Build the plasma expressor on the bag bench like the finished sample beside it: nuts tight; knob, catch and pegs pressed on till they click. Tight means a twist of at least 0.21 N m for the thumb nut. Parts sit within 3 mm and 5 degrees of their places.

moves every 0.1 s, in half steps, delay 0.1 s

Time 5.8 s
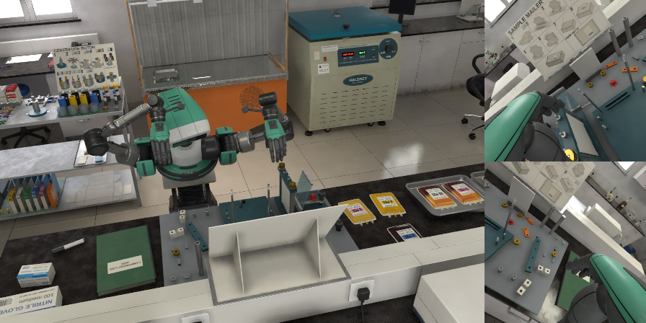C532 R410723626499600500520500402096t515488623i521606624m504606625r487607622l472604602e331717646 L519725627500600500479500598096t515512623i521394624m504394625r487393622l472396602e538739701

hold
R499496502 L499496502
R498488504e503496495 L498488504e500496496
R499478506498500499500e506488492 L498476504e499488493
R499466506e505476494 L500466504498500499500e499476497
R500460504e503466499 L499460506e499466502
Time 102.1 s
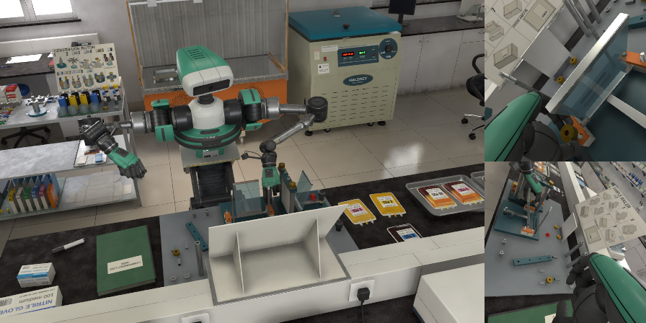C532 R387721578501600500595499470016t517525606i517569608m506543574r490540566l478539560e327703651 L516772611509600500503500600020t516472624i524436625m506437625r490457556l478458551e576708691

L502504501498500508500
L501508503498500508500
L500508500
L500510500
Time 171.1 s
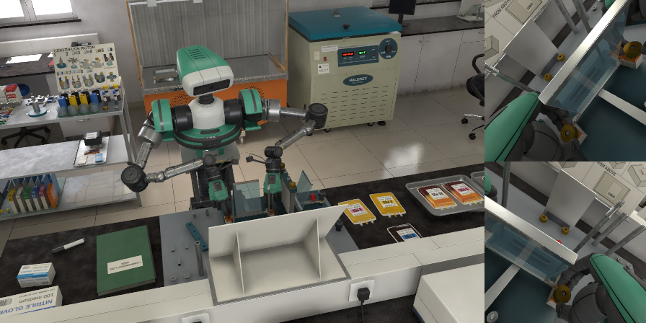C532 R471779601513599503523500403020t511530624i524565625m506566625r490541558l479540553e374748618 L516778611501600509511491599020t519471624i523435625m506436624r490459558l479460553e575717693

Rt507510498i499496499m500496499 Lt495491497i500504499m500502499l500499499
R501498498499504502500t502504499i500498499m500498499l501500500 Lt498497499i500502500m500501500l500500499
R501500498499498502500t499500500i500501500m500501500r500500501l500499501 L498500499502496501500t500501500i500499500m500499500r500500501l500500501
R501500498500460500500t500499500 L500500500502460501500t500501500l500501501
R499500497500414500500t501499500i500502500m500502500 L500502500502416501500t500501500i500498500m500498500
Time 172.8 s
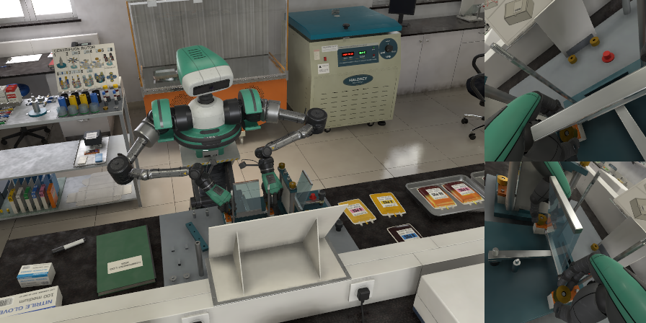C532 R471779601506599511589500454021t514529624i523565625m506566625r490540562l479539556e362737618 L516778611498600509469491595019t521470624i523435625m505436624r490460562l479461556e574719686

Rt503520493i499491497m500493497r500500497l500500498 L498498499499556502500t493480493r500500497l500500498
Rt503523492i499490497m499492497l500500498 L498500499499554502500
Rr500501498l500501498 L496500498499540502500
L496498498499522502500t491480492i500509497m500507497r499499498l500499499
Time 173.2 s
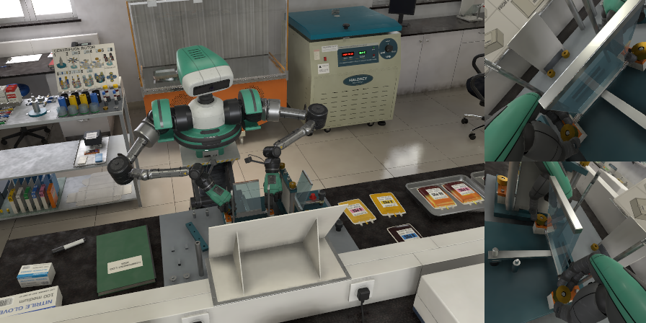C532 R471779601506599512589500454020t514530624i524564625m506565624r491540559l479540553e362737618 L516778611501600510508490599019t522470624i523435625m506437624r491460558l479460553e575717692

Rr499501498l500501499 L501498498500506500500
Lt490480493i500506498l500499499
hold
Ri498489496r500502499l500501499 Lt494487496i499503499m501506498r500499500
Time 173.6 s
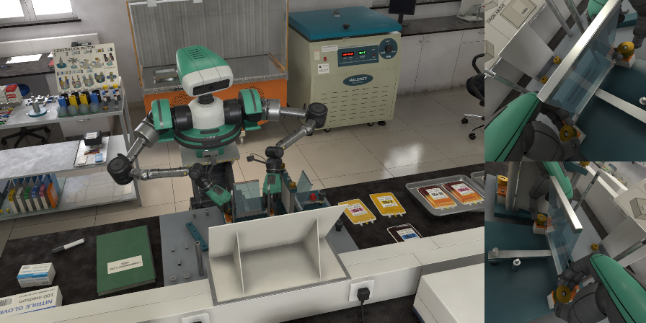C532 R471779601506599512589500454020t514530624i524564625m505565624r490541557l478541552e362737618 L515778611501600509517491598018t520469624i524437624m505436624r490459557l478459552e575717693

Lt499497499i500501500m500502500r500499500
L503500499500492500500t501501500i500499500m500499500r500501500
L503500499500460500500t500501500i500499500m500499500r500501500
L503500499500428500500t499501500i500498500m500498500
L503500499500412500500t499502500i500497500m500498500e489510447
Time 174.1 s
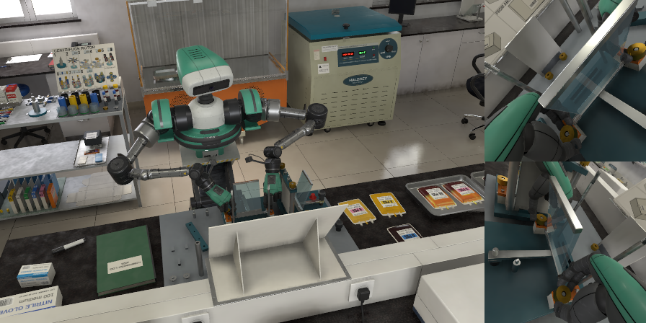C532 R471779601506599512589500454020t514530624i524564625m505565624r490543556l478542551e362737618 L516778611500600509500491600022t522472624i524435625m505434625r490460557l478459552e575717692

L502500501501410498500m500498500
L502500501501410498500t500501499i500499500
R501498498498512499500 L500500500501420498500t494496500i500502501m501503501r500500509l501502508
R500498500498544499500 L500500500500450500500
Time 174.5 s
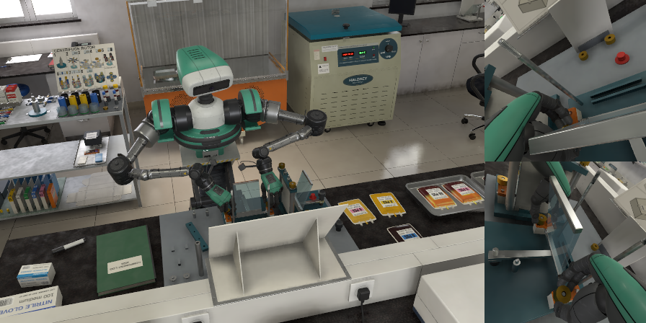C532 R471779601506599512589500454020t514530624i524564625m505565624r490543556l478542551e362737618 L516778611495600507443491582026t521473624i524433625m505432625r490460557l478459552e573720681

R500498500500572500500 Lt495500500i500504500m501505500
R500498500500580500500t503521493i498490497m501494498 Lt498502500i500506500m500501499l500500502
R499498497500572500500t506520493 Lt499502500m500500499
R499498497497564501500t508521493i498490497m500492497 Lt500492498i499502499m500504498
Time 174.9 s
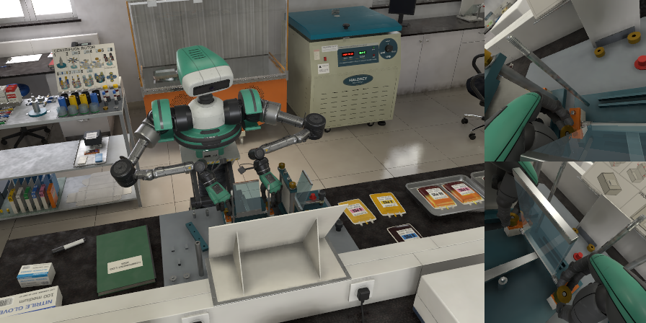C532 R471779601510599508561500421019t509531623i524563625m506566625r490543556l478542551e365740618 L516778611494600506432491572024t515474624i524436626m506435626r490460566l479461560e571722676

R499498497499558502500t510521493 Lt501483496i498506497m500509497r500500497l500500498
R498500499499556502500e547518493 Lt502477493i498509496m499511496l501500497
R496500498500550500500t511521493m499491496 Lt501484496i499508498m499508498r500500497
R496498498500532500500 Li499508498r500500497l501499497
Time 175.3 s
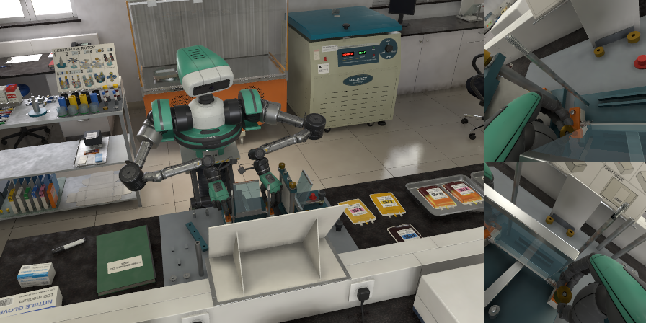C532 R471779601512599504527500404018t508531623i525563625m506566625r490543556l478542551e373745617 L516778611494600506432491573020t515471624i524437625m506436625r490460563l479461557e571722676

Rt513521493 Lm500508497r500500497
R496498495499504502500 Ll500500498
Rt515521493m500490496 Lr500500497l500500498
Rt514519494m500491497 Ll500500498
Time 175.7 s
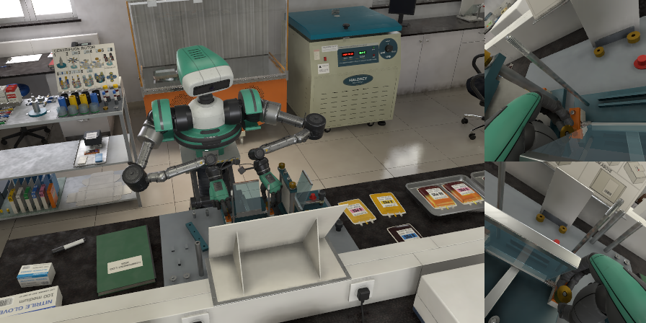C532 R471779601513599502519500402018t508531623i525563625m506567625r490543556l478542551e376746617 L516778611494600506432491573020t515472624i524437625m506436625r490460560l479461555e571722676

Rt506509498i498496499m500496499 Lr500499497l500499498
Rt499500500i500501500m499500500 Ll500499498
R497498496500480500500t499499500m499501500
R497500496500444500500t500499500i500502500m500502500
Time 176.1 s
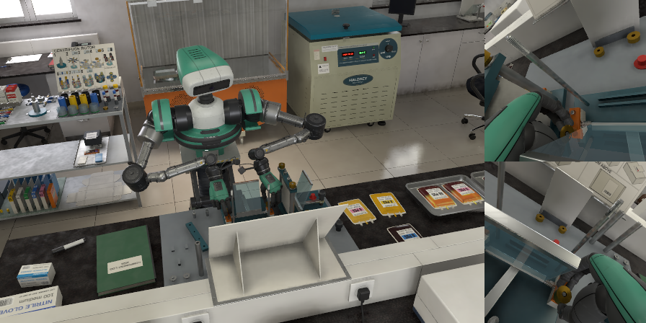C532 R471779601512599502519500402021t508530624i525564625m506567625r490543556l478542551e376746617 L516778611494600506432491573020t515472624i524437625m506436625r490459557l479460552e571722676

R497500496500418500500t501499500i500502500m500503500 Lr500499499l500499499
R499500497500410500500t500498500i500503500m500504500e439460504
R501500498500410500500t500498499m500501500
R501498498500410500500t507501500i499499500r500498505l500498504 L500500500500502500500r499498499
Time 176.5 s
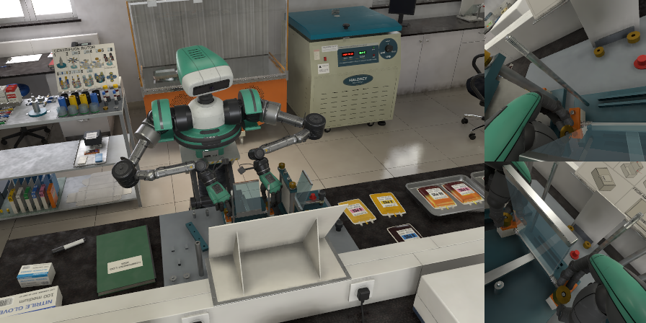C532 R471779601509599508566500425027t508527624i525567625m506571625r490543556l478542551e366741618 L516778611494600506432491573020t515472624i524437625m506436625r490458556l478459551e571722676

R500498500501434498500t507505501i499496501m500496501r500497510l501497509 L500500500500526500500t501483495
R500498500501466498500t506503501i499496500 L500500500500560500500
Rt502498500i499495500m500495500 L500500500500578500500m500509497
Ri499498500m500494500 L497500501500576500500t498480494i498509497m500509497
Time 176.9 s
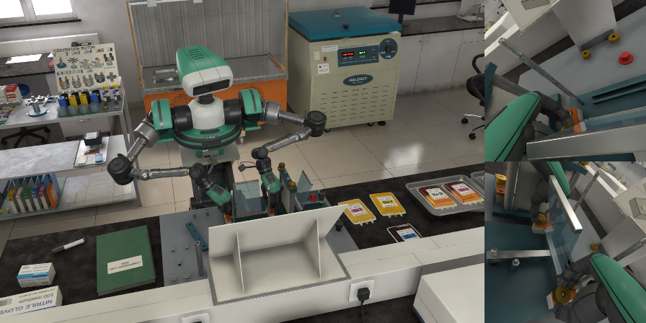C532 R471779600505599511589500454024t514527625i524565626m506567626r490540565l479539559e362737618 L516778611496600508452491587020t519472624i524436625m506437625r490457556l478458551e572721680

Rm500494500 L496500500500568500500t495478492i498511496m500509496
Rt501502500i500497499m500499499 L497500501500560500500
Rt501511498i499493498m500496498r500501499l500500498 L500500500499556502500t491479493m500510496
Rt502520495i499489496m500492496r500500497 L499500502499554502500t489480493
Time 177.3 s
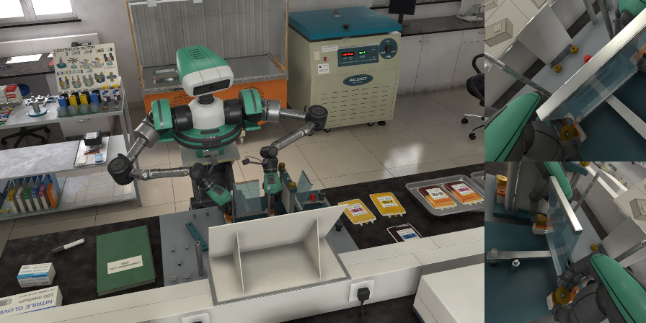C532 R471779600505599511589500454023t515526624i524563626m506564626r490540566l479539560e363737617 L516778611500600510495491599017t523470624i523437625m505438624r490457556l478458551e575718689

Rl501500497 L500498500499540502500
Rt501515496i499491497m500493497r500500497 Lt488479493m501508497
Rr500500497l501501497 L496498500500506500500
Rr500500497 Lt487479492
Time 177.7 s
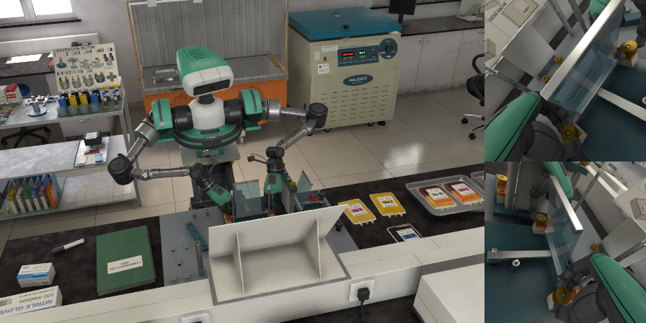C532 R471779600505599511589500454020t515528624i524562625m506563625r490540562l479539557e362737618 L516778611501600509516491598018t522471624i523436625m505439624r490457556l478458551e576717693

Rr500500497l500500498
Rr500500497l500500498
hold
R497498501r500501498l500501498
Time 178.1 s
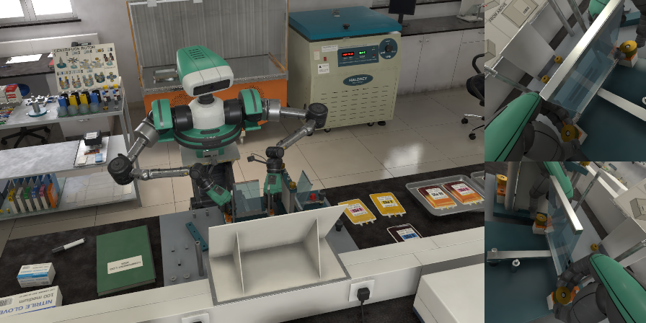C532 R471779600505599511589500454020t515528624i524562625m506563625r490540559l479540553e362737618 L516778611501600509516491598019t520471624i523436625m505439625r490457556l478458551e575717693

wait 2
Rt502518495i498489497m499492497r499501499l500501499 Lt494481493i500510497m500506497
Rt502515496i498491497m500494497 L497498501500498500500t495491498i500504499m500503499
Rr500501499l500501499 L497500501502468501500t500501500i499500500m500499500
Rr500501499 L497500501502436501500i499499500e493504465
Ri498490497m500493498 L497500501501414498500t500502500i499498500m500498500
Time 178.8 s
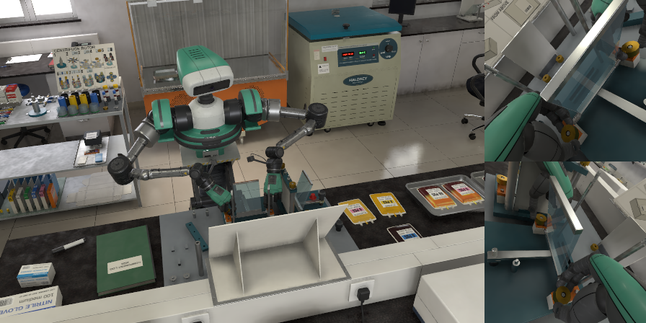C532 R471779600505599511589500454020t515528624i524563626m506564625r490541557l478541551e362737618 L516778611500600509509491599020t519472625i524435625m505438625r490457556l478458551e575717693

Rt502517495i498488497m499491497r500501499 L499498502501410498500t500502500i500497500m500498500
Rt502520494i498487496 L499498502501408498500t501503500i500496500m500497500
R497498501500506500500t502521493m499490496 L502500501499414497500t496496500i501502500m501499500r500503511l501503509
R497500501500536500500i497487495 L502500501499442497500t496494500i501504500
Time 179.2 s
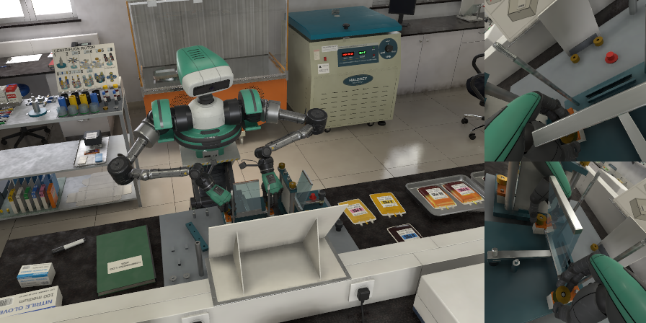C532 R471779600505599511589500454020t515529624i525563626m506564625r490542556l478542551e362737618 L516778611495599509453490588027t519475625i523432625m505434625r490457556l478458551e573720682

R496500503500568500500t501513496i497490496m500493497 L500498500499472497500m501500500
R496498503500580500500t502513496 Lt499499499i500505500
R496498500500574500500t506515496i498489497m500491497 L500498500500500500500t500494498i499502499m500502499
R496498498500566500500t509517495i498488496m499488495e537520494 Lt501485496i498506498m500506498r500500497l500499498
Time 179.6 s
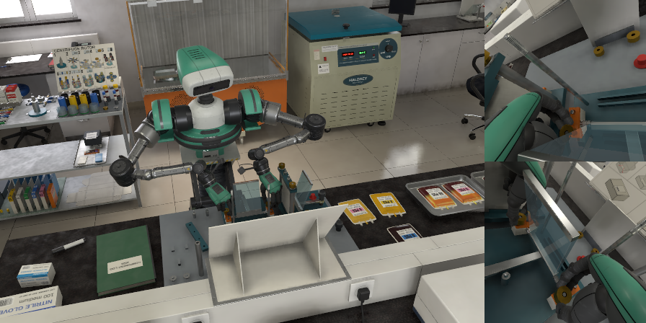C532 R471779601509599509568500426019t510530623i524562625m506566625r490543556l478542551e364740618 L516778611494600507432491572023t516472625i524435626m506433625r490460566l479461560e570723676

R495498497497560501500t512519494m499486494 L500498500t501481495i498507498m500507498l501500497
R495498497499558502500t514519494 Lt501485496i499506498m500505498l501500497
R496498500499552502500t514520494i496488496m500488496 Lt501484495i499508498m500506498r500500497l501499497
R499498502499534502500i496486495m500490496 Lt502481494i499509497m500507497l501499497
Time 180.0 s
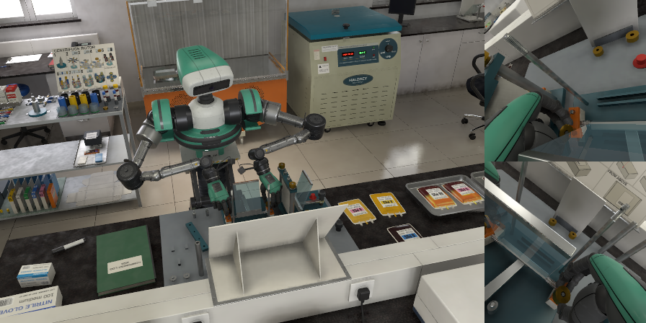C532 R471779601512599504532500405018t509530623i526562626m506564625r490543556l478542551e372744617 L516778611494600507432491573020t515471624i523435625m506435625r490460564l479461557e571723676

R497500501499516502500 Lt502480493m500508497r500500497
Lt502478492i498510497r500500497l500500498
Rt513520493i496487495m499488495 Lt502477492m499509497l500500498
Lr500499497l500500498
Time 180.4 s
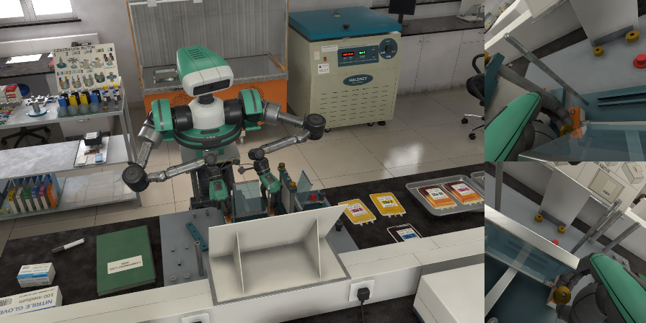C532 R471779601513599502517499402019t510530623i525562626m507565625r490543556l478542551e376746617 L516778611494600507432491573020t515471624i524436625m507435624r490460560l479460554e571723676

Rt507510498i498493498m499494498 Lt501488497i499505499m500504499r500500499l500500499
Rt499500500i501500500m501500500 Lt501500500i501500500m501500500r500500501l500500501
Rt500499500i500501500m500501500 Lt500501500i500499500m501499500
Rt500499500i500502500m500501500 Lt500501500i500498500m500498500
